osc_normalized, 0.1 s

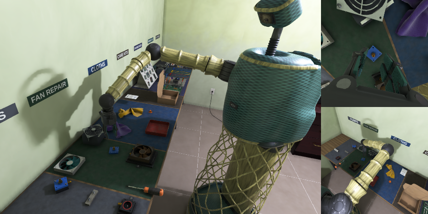R 836 -315 133, -3 -1 -100, -98 -18 3, 44. Base. Camera 941 659 858, -36 -80 -48, -92 38 6

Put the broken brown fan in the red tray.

[-0.088, 0.130, -0.007, 0.003, 0.008, -0.013, 0.21, 0.000, 0.000, 0.000]
